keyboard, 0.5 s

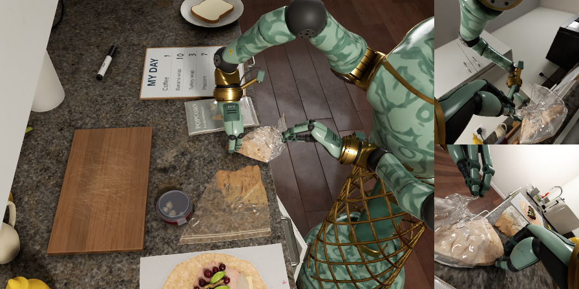R 23 761 605, 0 100 0, 5 0 -100, 6, tips 12 24 105, 17 43 106, 3 43 106. L 140 721 595, -84 48 24, 46 87 -14, 0, tips 12 -37 105, 18 -45 106, 3 -40 106. Camera 779, -2 78 62, 100 2 0

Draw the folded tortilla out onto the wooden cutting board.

R> a13 r53 s6 i1 l3 x6 L> a30 r50 s2 k1 l5
